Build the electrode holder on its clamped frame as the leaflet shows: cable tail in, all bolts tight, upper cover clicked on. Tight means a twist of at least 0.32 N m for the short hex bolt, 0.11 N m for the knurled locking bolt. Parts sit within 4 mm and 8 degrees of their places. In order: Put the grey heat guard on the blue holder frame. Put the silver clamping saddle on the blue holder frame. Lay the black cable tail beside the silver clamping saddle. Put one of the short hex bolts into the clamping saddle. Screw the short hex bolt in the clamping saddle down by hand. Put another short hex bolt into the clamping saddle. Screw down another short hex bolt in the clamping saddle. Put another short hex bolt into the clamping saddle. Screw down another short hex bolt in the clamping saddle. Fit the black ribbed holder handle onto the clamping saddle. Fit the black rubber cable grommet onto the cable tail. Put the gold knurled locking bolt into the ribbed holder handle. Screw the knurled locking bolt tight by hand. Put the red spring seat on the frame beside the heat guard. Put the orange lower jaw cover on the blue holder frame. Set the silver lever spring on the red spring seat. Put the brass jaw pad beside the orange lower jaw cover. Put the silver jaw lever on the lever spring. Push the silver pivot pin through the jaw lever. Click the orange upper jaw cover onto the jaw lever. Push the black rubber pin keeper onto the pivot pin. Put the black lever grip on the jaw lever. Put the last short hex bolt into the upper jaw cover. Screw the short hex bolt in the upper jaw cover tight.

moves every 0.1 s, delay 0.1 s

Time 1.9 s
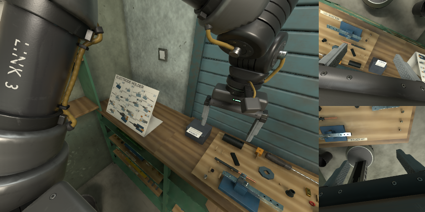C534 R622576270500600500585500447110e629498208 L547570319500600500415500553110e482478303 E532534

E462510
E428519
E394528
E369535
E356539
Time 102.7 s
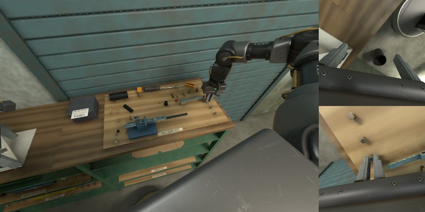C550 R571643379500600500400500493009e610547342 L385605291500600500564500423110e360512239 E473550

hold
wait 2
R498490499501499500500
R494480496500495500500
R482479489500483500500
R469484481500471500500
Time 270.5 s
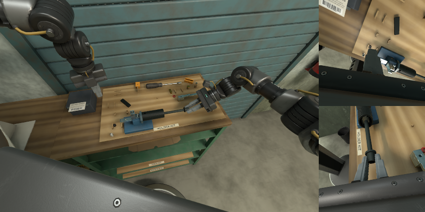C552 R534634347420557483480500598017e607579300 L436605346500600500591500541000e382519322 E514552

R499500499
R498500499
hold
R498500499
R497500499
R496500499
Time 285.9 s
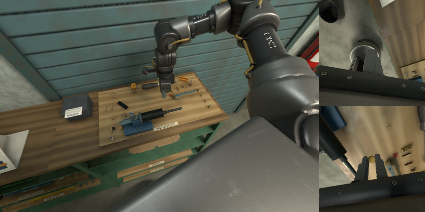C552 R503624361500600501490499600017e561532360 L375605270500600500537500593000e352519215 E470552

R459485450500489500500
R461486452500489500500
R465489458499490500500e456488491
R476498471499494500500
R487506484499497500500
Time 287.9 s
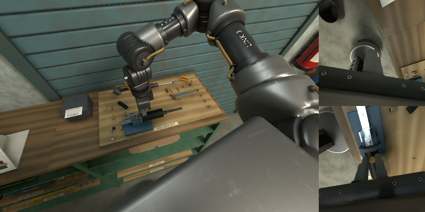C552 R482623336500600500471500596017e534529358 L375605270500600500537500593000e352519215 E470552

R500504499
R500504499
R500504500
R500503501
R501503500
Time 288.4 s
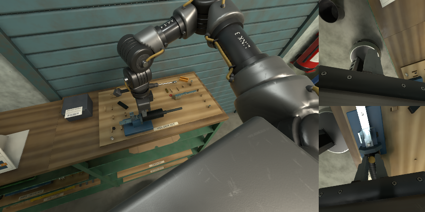C552 R482625336500600500471500596017e533531358 L375605270500600500537500593000e352519215 E470552

R501503500
hold
R500500500
hold
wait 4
R500500500500501500510
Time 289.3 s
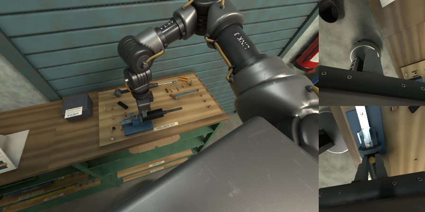C552 R482625336500600500471500596016e533531358 L375605270500600500537500593000e352519215 E470552

R500500500500499500508
R501500500500486500500
R502500501500471500500
R503500502500462500500
R502501503500466500476
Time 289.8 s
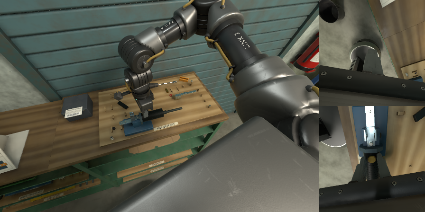C552 R483625336500600500442500582024e534531358 L375605270500600500537500593000e352519215 E470552

R502501501500495500500
R501501500500529500500e500501500
R501501499500548499500
R501501498500553499500
R501501498500553500500
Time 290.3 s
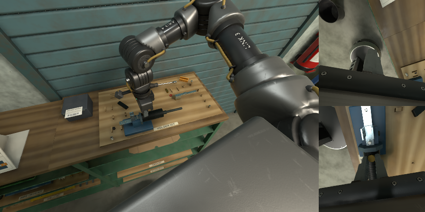C552 R483625336500600500469500595016e534531359 L375605270500600500537500593000e352519215 E470552

R501501498500550500510e501503501
R501501498500533500507
R501500498500512500500
R500500500500483500500
R500500502500462500500
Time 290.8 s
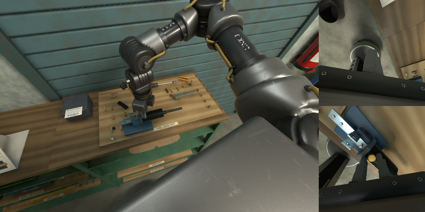C552 R483626336500600500522500597023e534532359 L375605270500600500537500593000e352519215 E470552

R500500502500450500500
R500499502500447500500e499494498
R499500502500446500500
R499500502500453500477
R499500500500487500500
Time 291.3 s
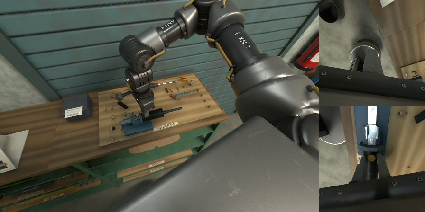C552 R483625337500600500441500581023e534531358 L375604270500600500537500593000e352519215 E470552

R501499499500525500500e500500500
R501499498500547500500
R501499498500552500500
R501499498500553500500
R500499497500549500510e499502500
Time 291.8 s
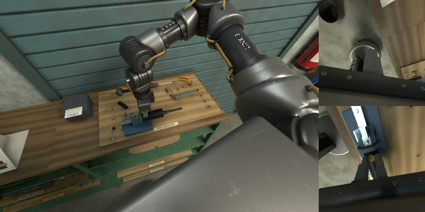C552 R484626336500600500487500599016e534532359 L375605269500600500537500593000e352519215 E470552

R500499498500533500508
R500499498500511500500
R500500500500483500500
R500501501500461500500
R500500503500450500500
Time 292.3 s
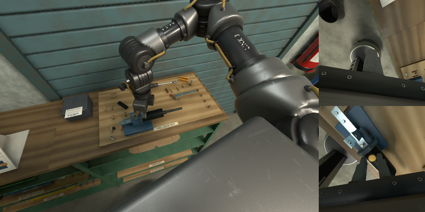C552 R483626336500600500509500600024e534533359 L375605270500600500537500593000e352519215 E470552

R500500503500447500500e499493498
R500500502500447500500
R499500501500453500476
R499499500500487500500
R501499499500525500500
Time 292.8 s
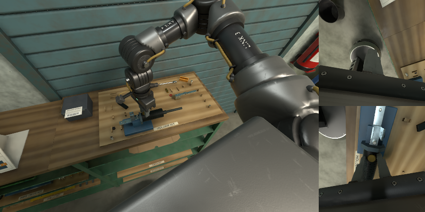C552 R483625337500600500432501573023e534530358 L375604270500600500537500593000e352519215 E470552

R501500499500548500500e501502501
R501500498500553500500
R501500498501553500500
R501500497500549500510
R501500498500533500507
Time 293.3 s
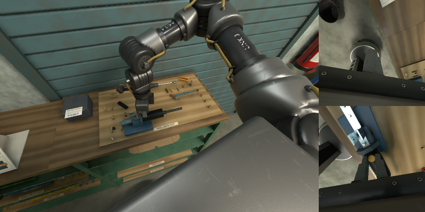C552 R483626336500600500505500600016e534532359 L375605270500600500537500593000e352519215 E470552

R501500499500512500500
R501499501500483500500
R500500501500461500500e499493498
R500500502500449500500
R499500502500447500500
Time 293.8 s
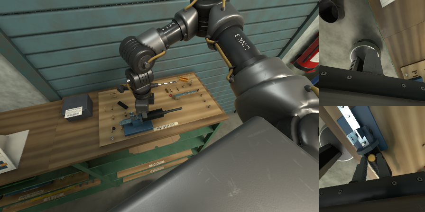C552 R484626336500600500492500600023e534532359 L375605269500600500537500593000e352519215 E470552

R499499502500447500500
R499500502500453500477
R500500500500488500500e499497499
R501500499500525500500
R501499498500548500500
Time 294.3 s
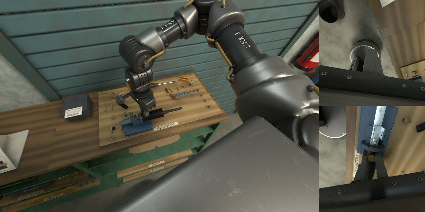C552 R483625337500600500445500583017e534530358 L375604269500600500537500593000e352519215 E470552

R501499498500553500500
R501499497500552500500e499502500
R500499497500549500500
R500499498500532500500
R500499498500514500500
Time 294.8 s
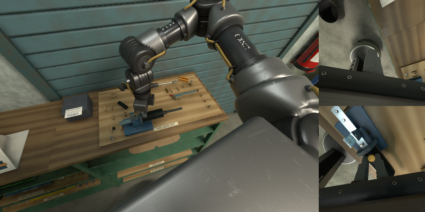C552 R484626336500600500523500597016e534532359 L375605269500600500537500593000e352519215 E470552

hold
hold
R500499499500500500510
R500499499500497500507
R500499500500480500500
R501500501500461500500
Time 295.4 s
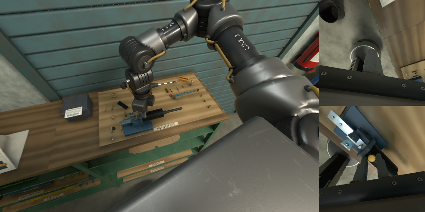C552 R483626336500600500524500597024e534533359 L375605269500600500537500593000e352519215 E470552

R501500502500450500500
R500500502500447500500e498494498
R499500502500448500500
R499500502500454500477
R500500501500487500500
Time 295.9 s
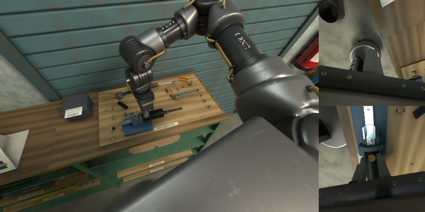C552 R483626336500600500449500586023e534531358 L375605269500600500537500593000e352519215 E470552

R500500499500524500500e500500500
R501500498500547500500
R501500498500552500500
R501500497500553500500
R500500497500549500508e500503501
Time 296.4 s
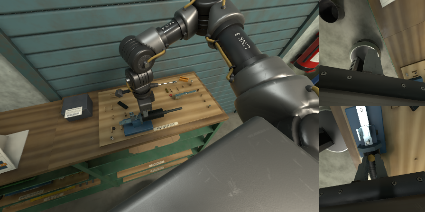C552 R484625336500600500487500599016e534532359 L375605269500600500537500593000e352519215 E470552

R500500498500533500500
R500500498500511500500
R500500500500483500500
R500500502500461500500
R500500503500450500500
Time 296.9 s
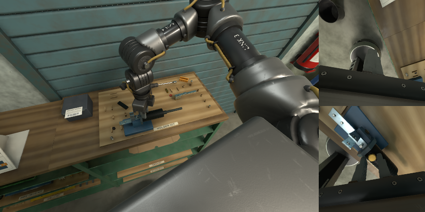C552 R483626336500600500509500600024e534533359 L375605270500600500537500593000e352519215 E470552

R500500502500447500500e499493498
R500499502500447500500
R499499501500454500476
R500499500500487500500
R501500499500525500500
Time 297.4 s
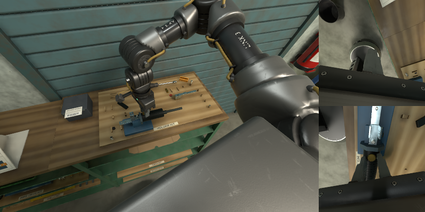C552 R483625337500600500436500577020e534530358 L375605270500600500537500593000e352519215 E470552

R501500498500547500500e501503501
R501500498500552500500
R501500497500552500500
R501500497500550500510
R501500498500533500508e499501500
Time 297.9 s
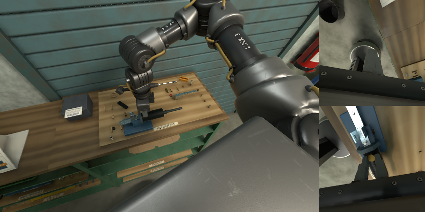C552 R484625336500600500496500600016e534532359 L375604270500600500537500593000e352519215 E470552

R501500499500512500500
R500500500500483500500
R500500501500461500500
R500500502500449500500
R499500503500447500500e500494499
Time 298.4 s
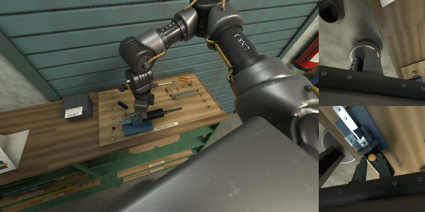C552 R484626336500600500492500600024e534532359 L375605270500600500537500593000e352519215 E470552

R499500502500447500500
R499499501500454500476
R500499500500488500500
R501500499500525500500e500501500
R501500498500548500500
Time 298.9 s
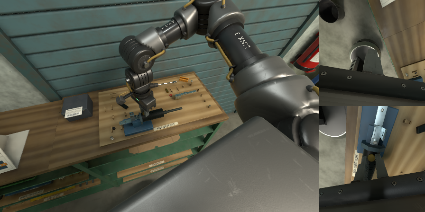C552 R483626337500600500434500575017e534531359 L375605270500600500537500593000e352519215 E470552

R501500498500552500500
R501500497500553500500e501503501
R501500497500549500510
R501500498500533500507
R501500498500511500500
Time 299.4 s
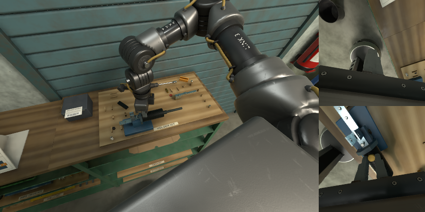C552 R484625336500600500513500599018e534532359 L375605269500600500537500593000e352519215 E470552

R500500500500483500500
R500500502500461500500
R500500503500449500500e500495499
R500500502500448500500
R499500501500448500500
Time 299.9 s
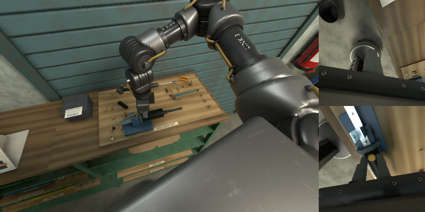C552 R484626336500600500482500598024e534532359 L375605270500600500537500593000e352519215 E470552

R499500502500454500477
R500499501500487500500e500497499
R501499499500525500500
R501499498500547500500
R501499497500552500500e502503502
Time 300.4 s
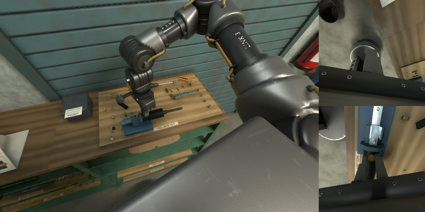C552 R484625337500600500453500588016e534531359 L375604269500600500537500593000e352519215 E470552

R501499497500552500500
R501499497500549500500
R501499498500532500500
hold
R501499499500503500500
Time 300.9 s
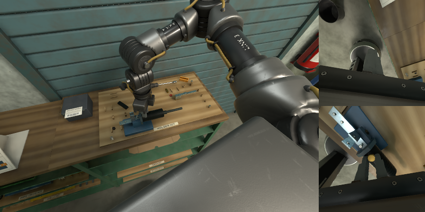C552 R484626336500600500522500597016e535533359 L375605269500600500537500593000e352519215 E470552

hold
hold
R501499499500500500510
R501499499500497500508
R501499500500480500500e500495499
R501499501500461500500
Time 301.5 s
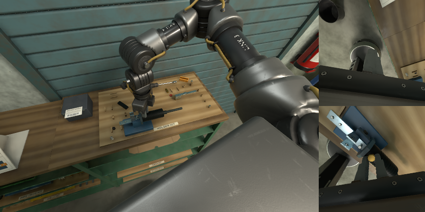C552 R484626336500600500523500597025e535533359 L375605269500600500537500593000e352519215 E470552

R500500502500450500500
R499500502499447500500
R499500502500446500500e498494498
R499500502500454500476
R500500500500488500500
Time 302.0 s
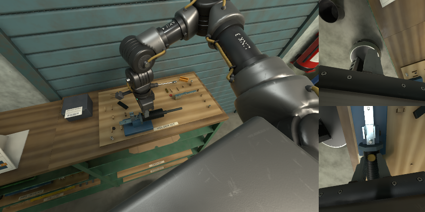C552 R484626337500600500441500581018e534530358 L375605269500600500537500593000e352519215 E470552

R501500498500525500500
R501500497500547500500
R501500497500552500500e501502501
R501500497500554500500
R500500497500550500510
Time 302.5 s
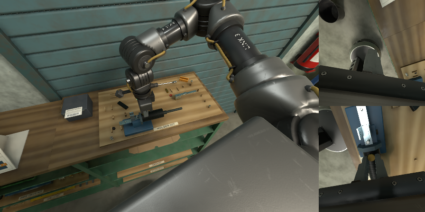C552 R484626336500600500478500598016e534532359 L375605269500600500537500593000e352519215 E470552

R500499498500533500507
R500499498500511500500
R501500500500483500500
R500500501500461500500e500495499
R500500503500449500500
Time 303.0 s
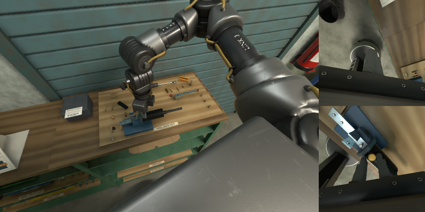C552 R484626336500600500517500599023e534533359 L375605270500600500537500593000e352519215 E470552

R500500503500447500500
R499500502500447500500
R499500502500453500477e498494498
R500500500500487500500
R501499499500525500500
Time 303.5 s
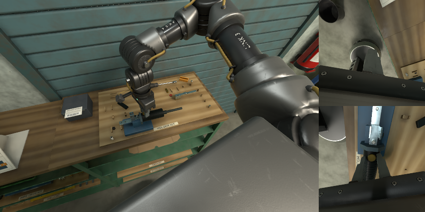C552 R483626337500600500435500576023e534531358 L375605270500600500537500593000e352519215 E470552

R501499497500547500500
R501499497500553500500
R501499497500553500500e500503501
R500499497500549500510
R500499497500532500507
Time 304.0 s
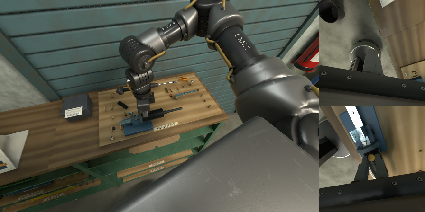C552 R484626336500600500497500600016e534532359 L375605269500600500537500593000e352519215 E470552

R500499498500512500500
R501499500500483500500
R500500502500461500500e500496499
R500500503500449500500
R500500502500447500500
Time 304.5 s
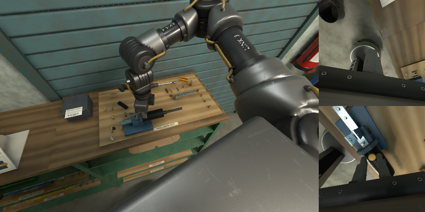C552 R484626336500600500492500600023e534532359 L375605270500600500537500593000e352519215 E470552

R499500502499447500500e500494499
R499500501499453500477
R500500500500487500500
R501500499501525500500
R502500498500548500500
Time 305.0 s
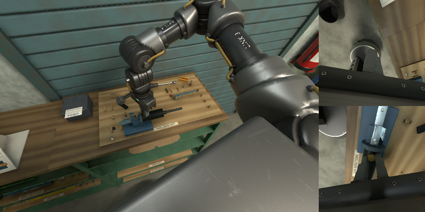C552 R484626337500600500439500579016e534531359 L375605269500600500537500593000e352519215 E470552

R502500497500553500500e501503501
R501500497500553500500
R501500497500549500510
R501500497500532500508
R501500498500511500500
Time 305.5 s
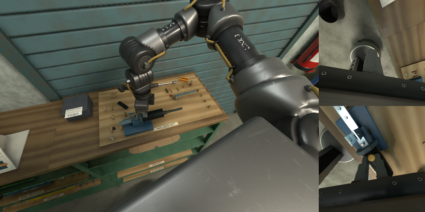C552 R484626336500600500520500598016e535533359 L375605269500600500537500593000e352519215 E470552

R501500499500483500500
R501500500500461500500e500495499
R501500501500449500500
R500499502500446500500
R499499502500447499500
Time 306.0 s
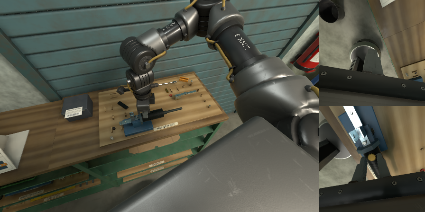C552 R484626336500600500474500597024e535532359 L375605270500600500537500593000e352519215 E470552

R499500502500453499476e497494498
R500500501500487500500
R501500498500525500500
R502500497500547500500
R501500497500552500500e500503501
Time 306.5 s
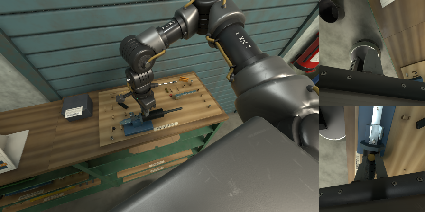C552 R484625337500600500445500584016e534531359 L375605270500600500537500593000e352519215 E470552

R501500497500554500500
R501500497500550500500
R501500497500532500500
R501500498500514500500
hold
